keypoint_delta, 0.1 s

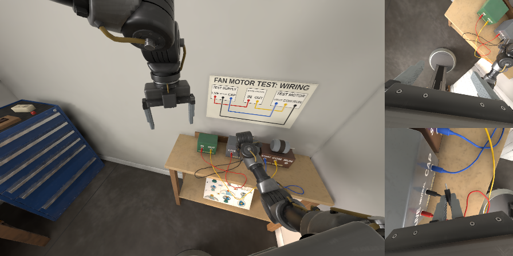R 326 683 491, 26 96 6, 24 0 -97, 11. L -64 247 317, 0 100 0, 98 0 22, 110. Camera 771, 0 65 76, 100 0 0

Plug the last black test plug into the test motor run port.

R564499476495501500497501524 L499500500
